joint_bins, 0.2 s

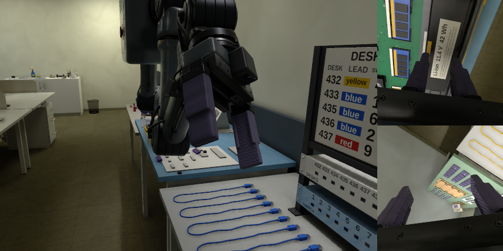R joints -6 6 94 134 4 -98 -44, -13 -706 389, -10 -67 -74, 75 43 -49, 94. L joints -4 3 66 94 42 -97 -17, 123 628 77, 0 0 -100, -100 0 0, 36. Torso joints 624. Base. Camera -141 -980 490, 27 93 -25, 96 -27 1

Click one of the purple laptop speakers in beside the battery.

128 127 129 128 128 128 127 255 128 129 129 128 128 128 127 96 128 125 130 128
